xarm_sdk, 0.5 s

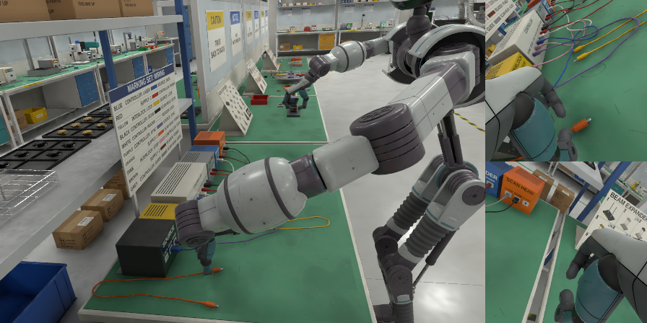R 490 -498 189, -1 0 -100, 98 -17 -1, 10, tips 24 37 133, 26 80 135, 9 55 93. L 732 543 27, 1 0 -100, -33 95 0, 10, tips 24 -37 133, 26 -80 136, 9 -54 93. Base. Camera 493 1275 675, 15 -90 -40, -99 -14 -5
right.set_servo_cartesian([489.6, -497.7, 188.9, -179.7, 0.2, 80.1])
right.set_gripper_position(70)
right.move_thumb(24.2, 37.0, 133.3)
right.move_index(26.0, 79.7, 135.1)
right.move_middle(8.9, 54.7, 92.7)
left.set_servo_cartesian([731.6, 542.8, 27.1, 179.9, 0.4, -161.0])
left.set_gripper_position(72)
left.move_thumb(23.7, -36.6, 133.3)
left.move_index(25.8, -80.1, 135.7)
left.move_middle(8.8, -54.1, 92.7)
base.move(0.0, 0.0, 0.0)

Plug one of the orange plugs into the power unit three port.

right.set_servo_cartesian([490.1, -497.6, 188.6, -179.6, 0.3, 80.0])
right.move_thumb(24.3, 37.2, 133.2)
right.move_index(25.7, 79.8, 135.3)
right.move_middle(8.9, 54.6, 92.2)
left.set_servo_cartesian([731.1, 543.8, 19.1, 179.8, 0.4, -161.0])
left.move_thumb(24.0, -37.1, 133.7)
left.move_index(25.6, -79.4, 135.5)
left.move_middle(8.8, -54.2, 92.8)
base.move(0.2, 0.0, 0.0)
